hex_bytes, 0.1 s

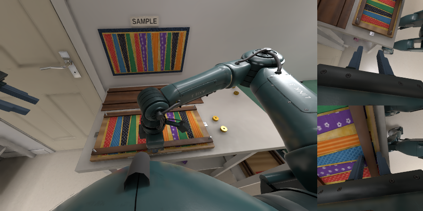R -14 379 176, 0 100 0, 11 0 -99, 31. L -388 221 223, 56 82 11, 20 0 -98, 35. Base. Head -8 45. Camera 414, 0 71 71, 100 0 0

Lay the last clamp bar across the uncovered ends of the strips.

800800800800800800AB8800800800800800800AEA800800800800800
